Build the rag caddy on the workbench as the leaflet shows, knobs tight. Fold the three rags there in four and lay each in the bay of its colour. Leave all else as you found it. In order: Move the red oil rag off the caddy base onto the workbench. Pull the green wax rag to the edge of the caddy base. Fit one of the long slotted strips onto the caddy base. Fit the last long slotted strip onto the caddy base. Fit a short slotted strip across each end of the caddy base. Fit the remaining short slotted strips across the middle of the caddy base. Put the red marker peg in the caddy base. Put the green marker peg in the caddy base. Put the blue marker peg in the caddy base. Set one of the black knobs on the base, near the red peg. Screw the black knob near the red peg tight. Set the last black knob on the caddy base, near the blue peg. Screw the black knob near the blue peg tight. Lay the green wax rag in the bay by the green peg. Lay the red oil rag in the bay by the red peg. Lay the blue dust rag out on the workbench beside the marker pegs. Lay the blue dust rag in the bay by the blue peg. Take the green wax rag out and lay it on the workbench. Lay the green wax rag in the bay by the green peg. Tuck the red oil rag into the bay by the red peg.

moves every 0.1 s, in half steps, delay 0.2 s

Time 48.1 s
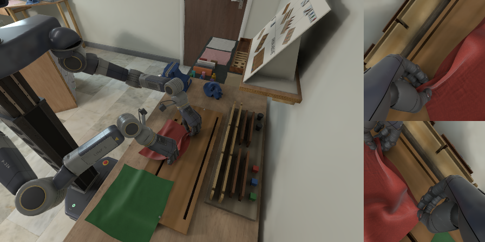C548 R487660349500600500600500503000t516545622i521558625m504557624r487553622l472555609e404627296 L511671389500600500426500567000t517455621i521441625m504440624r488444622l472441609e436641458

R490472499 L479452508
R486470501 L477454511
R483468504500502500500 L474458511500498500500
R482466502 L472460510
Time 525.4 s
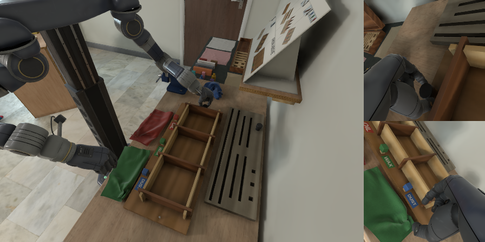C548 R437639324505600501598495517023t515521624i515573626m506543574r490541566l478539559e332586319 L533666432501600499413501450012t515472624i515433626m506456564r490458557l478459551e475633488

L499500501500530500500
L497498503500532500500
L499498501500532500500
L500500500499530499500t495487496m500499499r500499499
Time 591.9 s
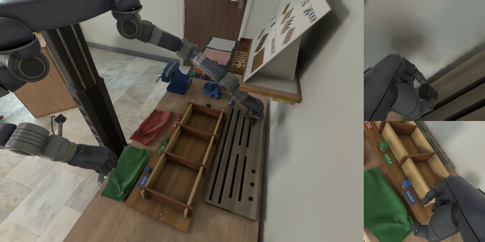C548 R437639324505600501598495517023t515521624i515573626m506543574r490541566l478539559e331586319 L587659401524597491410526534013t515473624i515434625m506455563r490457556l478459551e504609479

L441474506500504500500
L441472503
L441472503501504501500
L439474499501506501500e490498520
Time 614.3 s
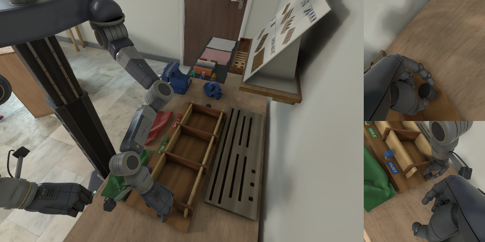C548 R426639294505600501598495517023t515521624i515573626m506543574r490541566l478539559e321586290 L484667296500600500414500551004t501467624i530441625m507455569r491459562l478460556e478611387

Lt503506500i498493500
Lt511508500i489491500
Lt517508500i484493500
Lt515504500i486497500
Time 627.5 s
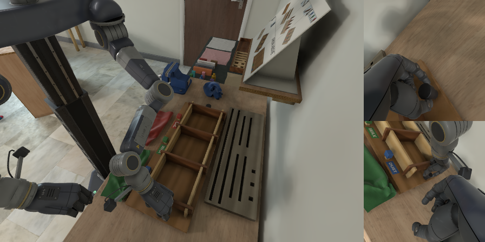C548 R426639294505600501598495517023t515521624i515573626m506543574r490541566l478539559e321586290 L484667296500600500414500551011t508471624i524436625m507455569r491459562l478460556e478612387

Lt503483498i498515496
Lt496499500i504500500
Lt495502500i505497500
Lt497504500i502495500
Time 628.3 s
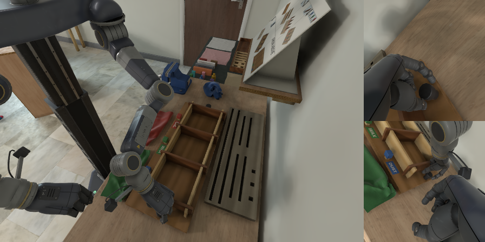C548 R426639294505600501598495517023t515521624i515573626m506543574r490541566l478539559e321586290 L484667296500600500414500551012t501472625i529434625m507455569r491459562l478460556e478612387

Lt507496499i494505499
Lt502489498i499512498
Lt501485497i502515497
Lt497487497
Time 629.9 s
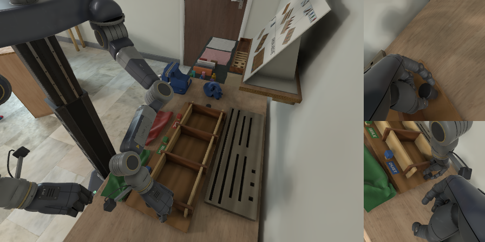C548 R426639294505600501598495517023t515521624i515573626m506543574r490541566l478539559e321586290 L484667296500600500414500551005t500468625i531440625m507455569r491459562l478460556e478612387

Lt510508500i491492500
Lt516508500i484492500
Lt516506500i485495500
Lt510499499i491502499
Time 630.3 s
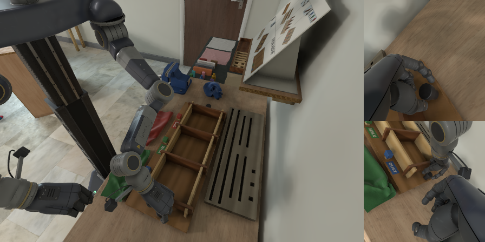C548 R426639294505600501598495517023t515521624i515573626m506543574r490541566l478539559e321586290 L484667296500600500414500551015t504474625i527432625m507455569r491459562l478460556e478612387

Lt504491498i498510498
Lt501485497i501515497
Lt497486497i502514497
hold
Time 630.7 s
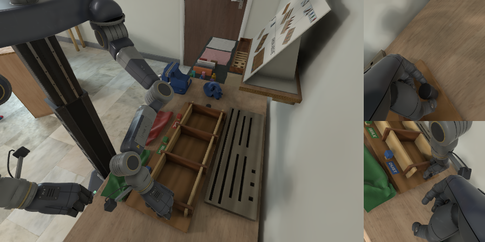C548 R426639294505600501598495517023t515521624i515573626m506543574r490541566l478539559e321586290 L484667296500600500414500551014t517474624i515433624m507455569r491459562l478460556e478612387

Lt496487497i503513497
Lt496486497i504514496
Lt496485497i506514496
Lt496484497i505515496
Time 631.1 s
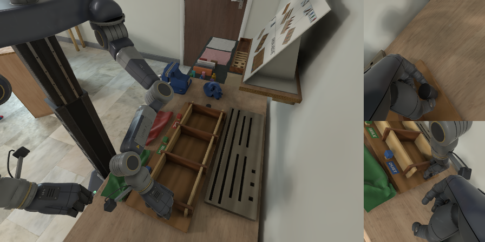C548 R426639294505600501598495517023t515521624i515573626m506543574r490541566l478539559e321586290 L484667296500600500414500551013t514473624i516434625m507455569r491459562l478460556e478612387

Lt497483497i504515496
Lt499482497i502516496
Lt501482498
Lt496497500i503502500
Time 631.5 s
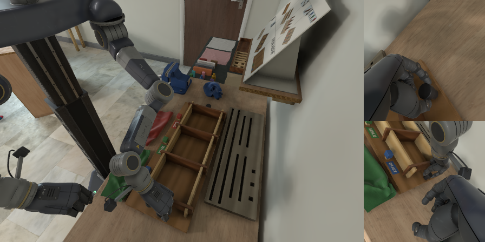C548 R426639294505600501598495517023t515521624i515573626m506543574r490541566l478539559e321586290 L484667296500600500414500551009t505470624i526437625m507455569r491459562l478460556e478612387

Lt496500500i504499500
Lt495501500i504497500
Lt499503500i501496500
Lt506507500i494493500
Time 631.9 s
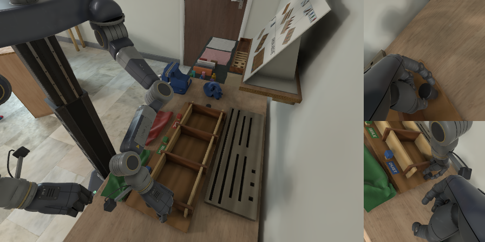C548 R426639294505600501598495517023t515521624i515573626m506543574r490541566l478539559e321586290 L484667296500600500414500551006t499468624i532439625m507455569r491459562l478460556e478612387

Lt515509500i487492500
Lt517507500i483494500
Lt513502499i489499500
Lt506494498i495506499
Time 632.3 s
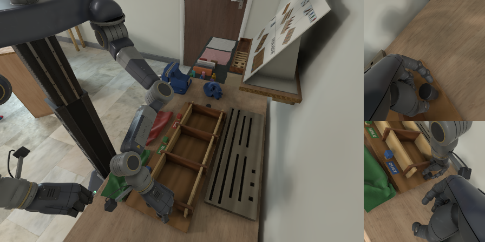C548 R426639294505600501598495517023t515521624i515573626m506543574r490541566l478539559e321586290 L484667296500600500414500551018t508476625i523430625m507455569r491459562l478460556e478612387

Lt502487498i501513498
Lt501485497i502515497
Lt497487497
Lt496487497i502513497
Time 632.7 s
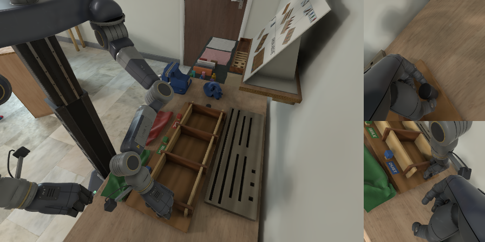C548 R426639294505600501598495517023t515521624i515573626m506543574r490541566l478539559e321586290 L484667296500600500414500551014t517473624i515433625m507455569r491459562l478460556e478612387

Lt496487497i504514496
Lt496486497i505514496
Lt496484497i505515496
Lt496483497i504515496
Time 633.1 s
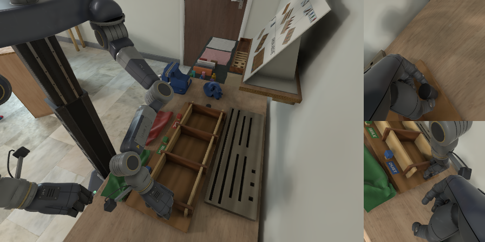C548 R426639294505600501598495517023t515521624i515573626m506543574r490541566l478539559e321586290 L484667296500600500414500551013t513473624i518434625m507455569r491459562l478460556e478612387

Lt498482497i503515496
Lt500482498i501515496
Li498515496
Lt496498500i503500500
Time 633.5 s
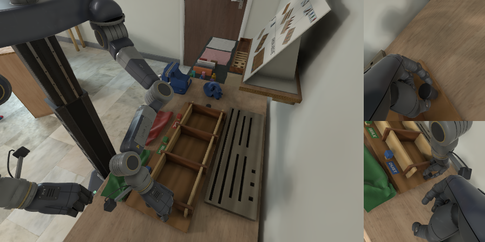C548 R426639294505600501598495517023t515521624i515573626m506543574r490541566l478539559e321586290 L484667296500600500414500551007t504469624i528438625m507455569r491459562l478460556e478612387

Lt495502500i504497500
Lt497503500i503496500
Lt503506500i498494500
Lt511508500i489492500
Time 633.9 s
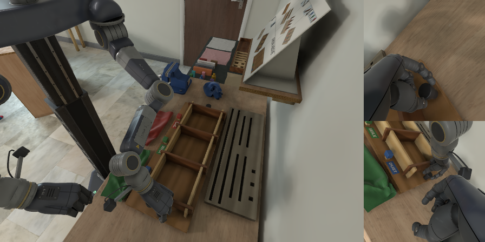C548 R426639294505600501598495517023t515521624i515573626m506543574r490541566l478539559e321586290 L484667296500600500414500551006t497468625i533439625m507455569r491459562l478460556e478612387

Lt517508500i484492500
Lt515504499i486497500
Lt509498499i493503499
Lt504490498i499511498
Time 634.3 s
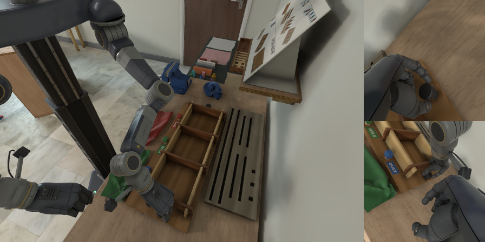C548 R426639294505600501598495517023t515521624i515573626m506543574r490541566l478539559e321586290 L484667296500600500414500551019t512476625i519429625m507455569r491459562l478460556e478612387

Lt501485497i502515497
Lt497487497i502514497
Lt497487497
Lt496487497i503513496
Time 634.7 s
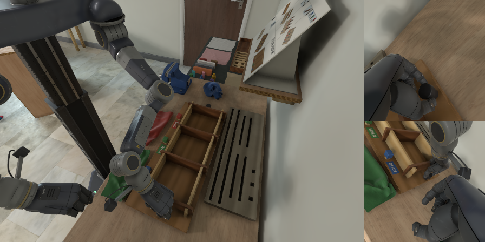C548 R426639294505600501598495517023t515521624i515573626m506543574r490541566l478539559e321586290 L484667296500600500414500551013t517473624i516434625m507455569r491459562l478460556e478612387

Lt496486497i504513496
Lt495485497i505514496
Lt496483497i505515496
Lt497482497i504515496
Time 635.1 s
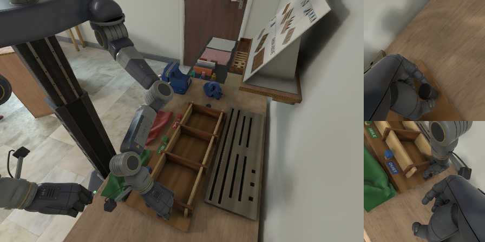C548 R426639294505600501598495517023t515521624i515573626m506543574r490541566l478539559e321586290 L484667296500600500414500551013t512473624i519435625m507455569r491459562l478460556e478612387

Lt499482497i501515496
Lt501483498i498515496
Lt496497500i503502500
Lt495500500i504499500
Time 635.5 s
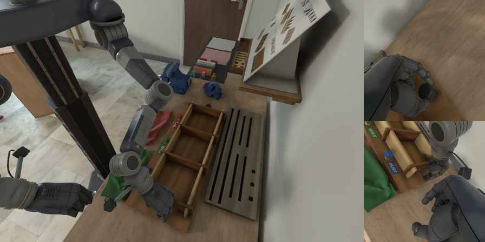C548 R426639294505600501598495517023t515521624i515573626m506543574r490541566l478539559e321586290 L483667296500600500414500551006t503468624i528439625m507455569r491459562l478460556e478612387

Lt496502500i505497500
Lt500504500i500495500
Lt508508500i493492500
Lt515508500i485492500
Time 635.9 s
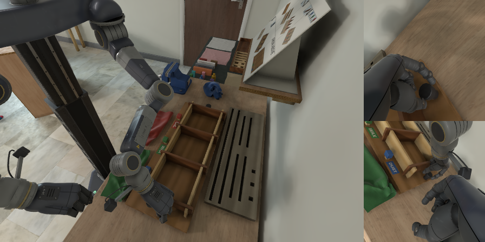C548 R426639294505600501598495517023t515521624i515573626m506543574r490541566l478539559e321586290 L484667296500600500414500551007t497469624i533438625m507455569r491459562l478460556e478612387

Lt517506500i484495500
Lt512501499i490501500
Lt506493498i497508499
Lt501486497i501514497
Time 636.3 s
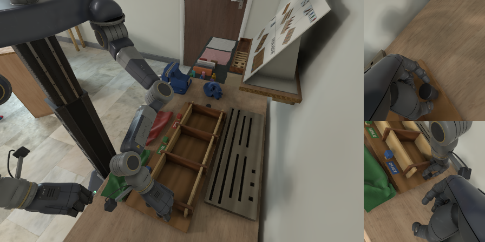C548 R426639294505600501598495517023t515521624i515573626m506543574r490541566l478539559e321586290 L484667296500600500414500551019t514477625i517429625m507455569r491459562l478460556e478612387

Lt500485497i502514497
Lt497487498i502513497
Lt496487497i503513496
Lt495487497i504514496
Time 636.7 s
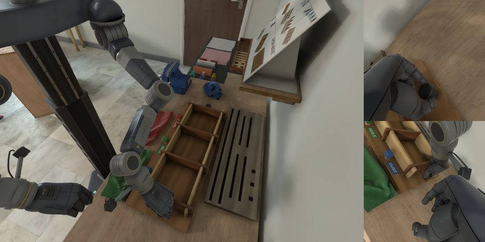C548 R426639294505600501598495517023t515521624i515573626m506543574r490541566l478539559e321586290 L484667296500600500414500551013t517473624i516434625m507455569r491459562l478460556e478612387

Lt495486497i505514496
Lt495484497i504515496
Lt497483497i504515496
Lt498482497i502516496
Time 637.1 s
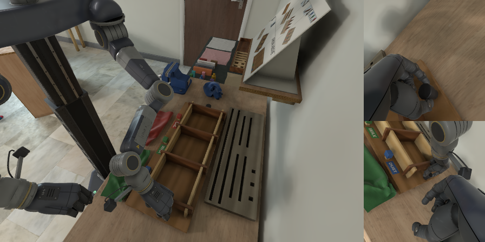C548 R426639294505600501598495517023t515521624i515573626m506543574r490541566l478539559e321586290 L484667296500600500414500551012t509472624i522435625m507455569r491459562l478460556e478612387

hold
Lt503484498i498514496
Lt496499500i504500500
Lt495502500i505497500
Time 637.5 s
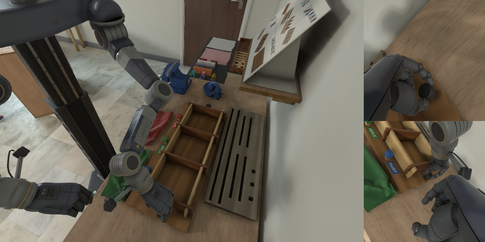C548 R426639294505600501598495517023t515521624i515573626m506543574r490541566l478539559e321586290 L483667296500600500414500551004t501467624i529440625m507455569r491459562l478460556e478612387

Lt497504500i502495500
L500500503t504507500i496493500
Lt513508500i488492500
Lt517507500i483493500
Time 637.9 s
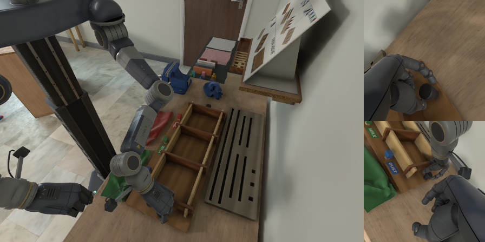C548 R426639294505600501598495517023t515521624i515573626m506543574r490541566l478539559e321586290 L484667296500600500414500551010t499471624i532436625m507455569r491459562l478460556e478612387

Lt514503500i487498500
Lt507496499i494505499
Lt503488498i500512498
Lt501485497i502515497
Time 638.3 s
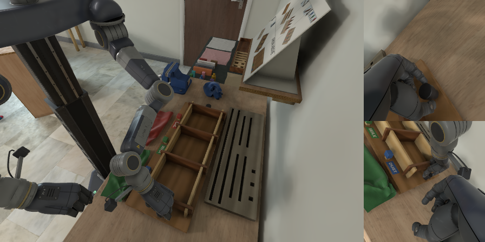C548 R426639294505600501598495517023t515521624i515573626m506543574r490541566l478539559e321586290 L484667296500600500414500551017t516476624i515431625m507455569r491459562l478460556e478612387

Lt498487497i502513497
Lt497487497
Lt496486497i504513497
Lt496485497i505514496
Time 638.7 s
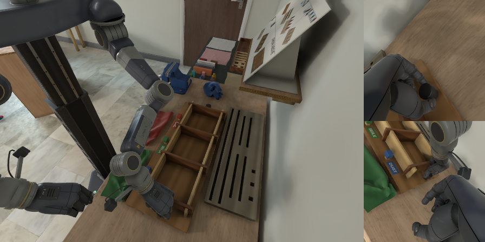C548 R426639294505600501598495517023t515521624i515573626m506543574r490541566l478539559e321586290 L484667296500600500414500551013t516473624i515434625m507455569r491459562l478460556e478612387

Lt496484497i505514496
Lt497483497i504515496
Lt498482497i503515496
Lt499482497i501516496
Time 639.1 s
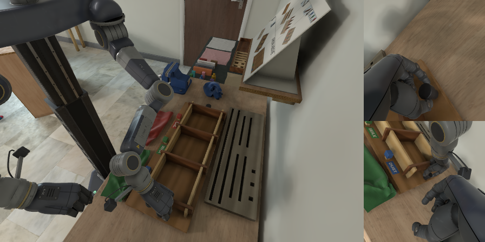C548 R426639294505600501598495517023t515521624i515573626m506543574r490541566l478539559e321586290 L484667296500600500414500551011t508471625i523436625m507455569r491459562l478460556e478612387

hold
Lt496498500i503501500
Lt495501500i504498500
Lt496502500i504497500
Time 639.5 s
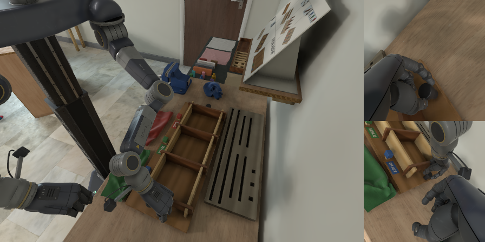C548 R426639294505600501598495517023t515521624i515573626m506543574r490541566l478539559e321586290 L484667296500600500414500551005t500467624i530440625m507455569r491459562l478460556e478612387

Lt501505500i499494500
Lt510508500i491492500
Lt517508500i485492500
Lt516506500i485495500
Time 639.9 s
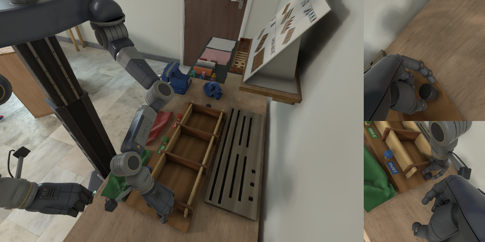C548 R426639294505600501598495517023t515521624i515573626m506543574r490541566l478539559e321586290 L484667296500600500414500551013t501472625i529433625m507455569r491459562l478460556e478612387

Lt510499499i491502499
Lt504491498i497510498
Lt501485497i501515497
Lt497486497i502514497
